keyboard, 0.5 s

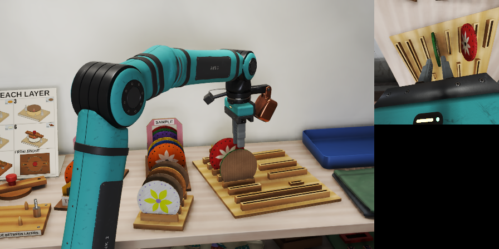R 131 568 1520, 0 100 0, -27 0 96, 22. Camera 716, -1 32 95, 100 3 0

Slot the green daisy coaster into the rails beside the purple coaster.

> f16
